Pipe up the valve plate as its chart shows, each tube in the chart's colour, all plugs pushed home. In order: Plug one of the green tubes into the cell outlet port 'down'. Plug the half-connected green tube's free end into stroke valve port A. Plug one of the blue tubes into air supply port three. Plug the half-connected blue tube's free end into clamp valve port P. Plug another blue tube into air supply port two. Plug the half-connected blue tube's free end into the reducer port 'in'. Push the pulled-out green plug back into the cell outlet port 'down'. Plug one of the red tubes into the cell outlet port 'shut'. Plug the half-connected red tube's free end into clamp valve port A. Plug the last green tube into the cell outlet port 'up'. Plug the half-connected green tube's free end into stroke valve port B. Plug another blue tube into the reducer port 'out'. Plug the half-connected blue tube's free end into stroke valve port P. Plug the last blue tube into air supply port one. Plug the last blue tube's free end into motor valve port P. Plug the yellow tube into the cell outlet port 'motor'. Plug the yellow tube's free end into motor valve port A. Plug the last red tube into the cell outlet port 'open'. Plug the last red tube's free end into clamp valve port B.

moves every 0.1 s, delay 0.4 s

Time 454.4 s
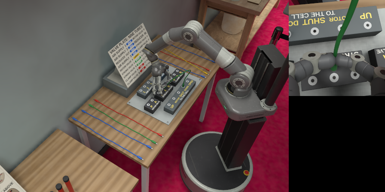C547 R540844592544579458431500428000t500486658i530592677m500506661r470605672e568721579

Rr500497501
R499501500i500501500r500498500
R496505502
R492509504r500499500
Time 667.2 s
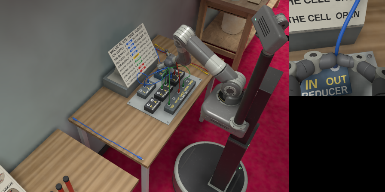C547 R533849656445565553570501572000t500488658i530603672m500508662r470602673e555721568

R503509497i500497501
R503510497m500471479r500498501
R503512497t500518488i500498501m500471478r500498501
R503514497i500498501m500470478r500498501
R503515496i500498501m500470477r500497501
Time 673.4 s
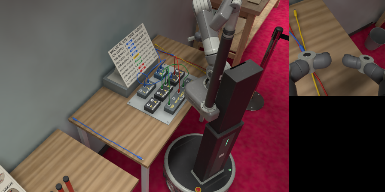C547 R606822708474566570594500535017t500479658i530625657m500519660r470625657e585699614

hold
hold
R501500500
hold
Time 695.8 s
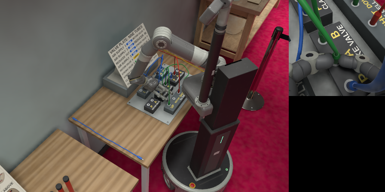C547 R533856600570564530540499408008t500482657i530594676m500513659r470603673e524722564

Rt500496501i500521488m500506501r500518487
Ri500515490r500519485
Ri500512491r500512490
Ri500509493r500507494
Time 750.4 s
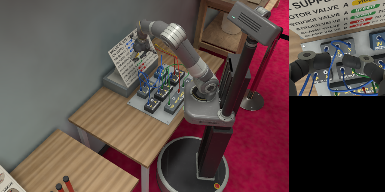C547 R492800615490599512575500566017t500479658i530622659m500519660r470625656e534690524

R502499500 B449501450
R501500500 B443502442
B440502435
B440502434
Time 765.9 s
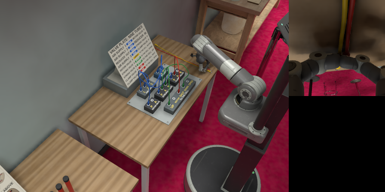C547 R626869663537592488559487580000t500492657i530606671m500511656r470604671e590752589

Rt500499499i500505496m500502502
R501497499497500503500i500502498m500501502
R501490496496500506500t500501500
R502478496499500508500m500499501
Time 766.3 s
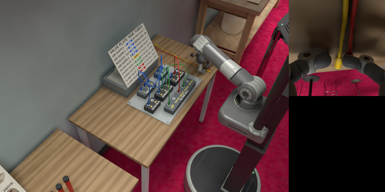C547 R626869663536592488559487580018t500478658i530623659m500519659r470624658e590752589

R501463497503500511500m500498500
R500457499504500512500
R501461500503500510500m500499499
R501469501502500508500
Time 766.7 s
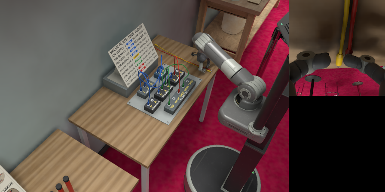C547 R626865662529594485559494580019t500478657i530624657m500520661r470624657e593746590

R500477501501500506500
R500486500
R500494500500500501500
hold
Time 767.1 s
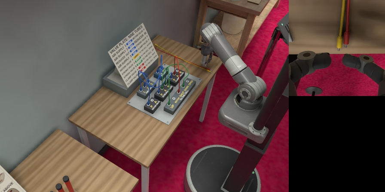C547 R626848662514599491560499580017t500479657i530625657m500519660r470624657e600727586

hold
hold
R501514501499501496500
R502528503497502492500
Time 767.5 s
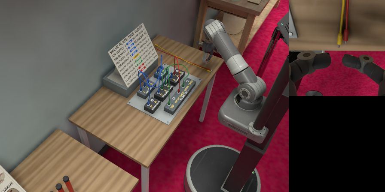C547 R625844662511599491559500580017t500479657i530625657m500519660r470624657e602724585

R501539504496502488500
R501542504495502486500
R501540502496501488500
R501535502498500492500
R500526501
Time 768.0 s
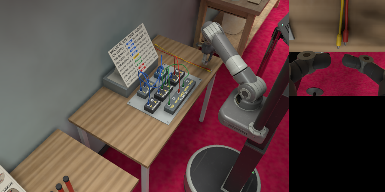C547 R626852662519597488561498579017t500479657i530625657m500519660r470624657e598736589

R500516500
R500510499m500502503
Rt500504500m500500504
R499507497499501500500
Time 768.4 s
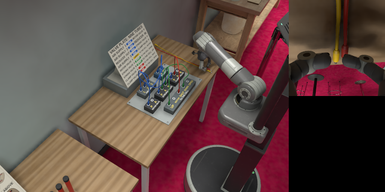C547 R627869663534592482562493578016t500479657i530625657m500518659r470624657e594753592

R499507497t500505500
Rt500504500m500501505
Rt500504500
Rt500504500m500505505
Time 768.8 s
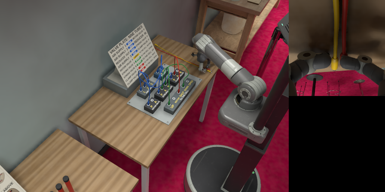C547 R627870664534593483561491578012t500480658i530625657m500515655r470624657e594754592

Rt500504500
Rt500504500
Rt500504500m500505505
Rt500504500m500505505
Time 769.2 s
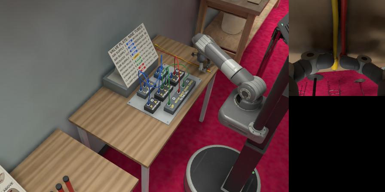C547 R627870664534592483562491578006t500485658i530625657m500514655r470624657e594754592

Rt500504500
Rt500504500m500505505
Rm500506505
Rt500504500
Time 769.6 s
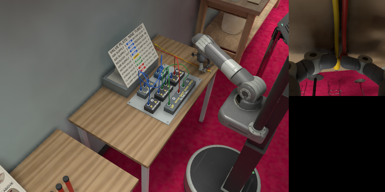C547 R627870664534592483562491578004t500489658i530625657m500516655r470624657e594754592

Rt500500499i500499501m500502504
Rt500505496i500495505m500494501r500497502
Rt500511491i500493506m500484495r500494505
Rt500515489i500493506m500479491r500492507
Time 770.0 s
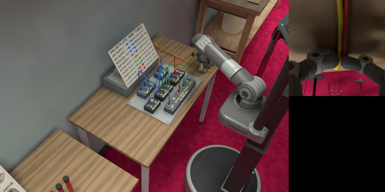C547 R627870664534592483562491578001t500492658i530625657m500517655r470624657e594754592

Ri500492506r500492506
Rt500514490i500492506m500482493r500492506
Ri500492506r500492506
Rt500514490i500492505r500492505
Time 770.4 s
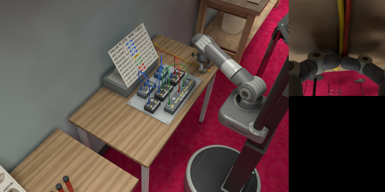C547 R627870664534592483562491578000t500494656i530620661m500513653r470620661e594754592

Rt500515490i500492505m500482492r500492505
Ri500492505
Ri500492505r500494503
Ri500492505m500481491r500494503
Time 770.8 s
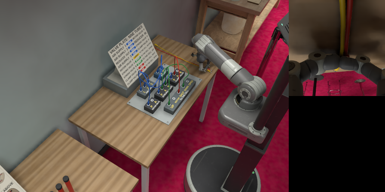C547 R627870664534592483562491578000t500494656i530615665m500512654r470612668e594754592

Ri500492505r500494503
Ri500492505r500494503
Ri500492505r500495502
hold
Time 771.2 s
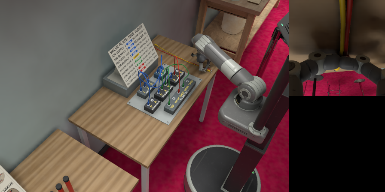C547 R627870664535592484562490578000t500495656i530613666m500512654r470603672e594754592

Ri500492505r500497501
hold
hold
R500500501500500500500
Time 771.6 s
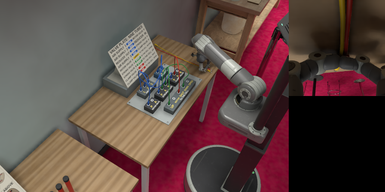C547 R627870664535592484562490578000t500495656i530612667m500512654r470596676e593754592

hold
Rt500516489i500492505m500480490
Ri500492505m500480489
Ri500492505
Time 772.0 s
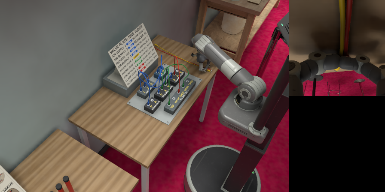C547 R627870664535592484562490578000t500495656i530611667m500512654r470594676e593754591

R500500500500500500500t500516489i500492505m500479489
Ri500492505
Rt500516488i500493504m500479488
Rt500516488i500494503m500478488
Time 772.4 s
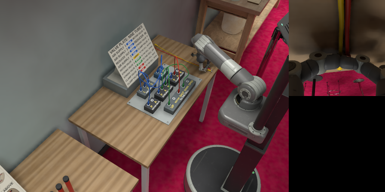C547 R627870664536592485562489578000t500495657i530608670m500512656r470594676e593754591

Ri500496502
Rt500510492i500501499m500483492r500507497
Rt500496498i500506496m500495499r500517491
Rt500485500i500513490m500504503r500526484
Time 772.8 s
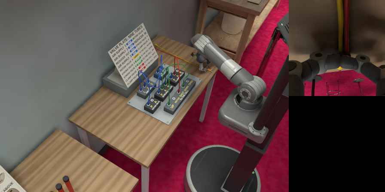C547 R627870665536592486562487578000t500496657i530605672m500513656r470594676e592754591

Rt500485500i500513491m500507504
Ri500515489r500515488
Ri500509493m500507503
Rm500505503
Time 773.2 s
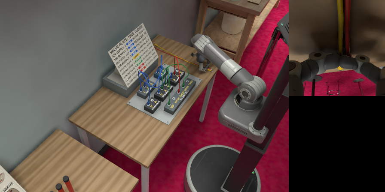C547 R627870664536592486562488578000t500491658i530610668m500511656r470609669e592754591

R501500500499500501500m500505503r500502498
R502493498498500504500
R503483497499500507500
R502469497501500510500m500499500
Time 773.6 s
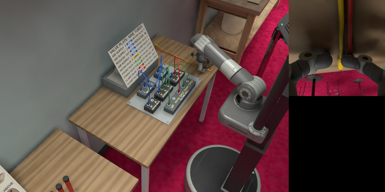C547 R626870664536592486561488578014t500480658i530624658m500518659r470623658e593754591

R500459499503499512500m500498499
R500458500504499511500
R501464500503500510500
R500473500502501507500
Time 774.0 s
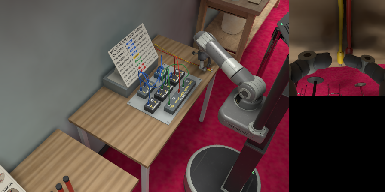C547 R627862663527595485562495578018t500480658i530624657m500521661r470624657e596744591

R500481500501500504500
R500490500500500502500
hold
hold
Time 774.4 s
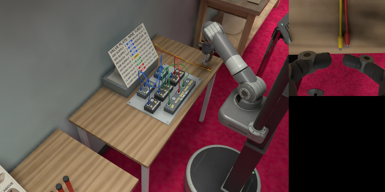C547 R627846664512599491562499578017t500479658i530625657m500519660r470624657e603726587

hold
R497513501500499498500
R495526504500497495500
R492537505500496493500
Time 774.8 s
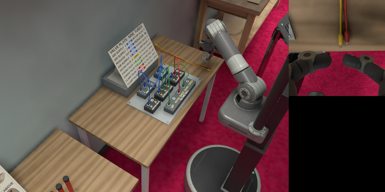C547 R627844664511599491562500579017t500479658i530625657m500519660r470624657e604724587

R492541505501496492500
R494539503501496494500
R496533502501497496500
R499525501
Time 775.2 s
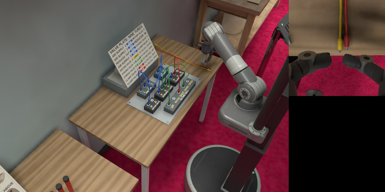C547 R625854665517598491559497581017t500479658i530625657m500519660r470624657e600733589

R499517500
R500509499
R499504499
R498503497
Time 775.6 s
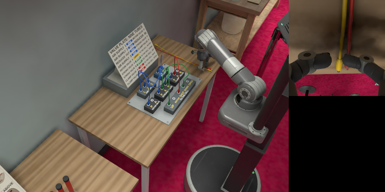C547 R623869666524597492555493583017t500479658i530625657m500519660r470624657e596745591

R496503494
R494503490m500499501
R491503486
R488503482m500497500
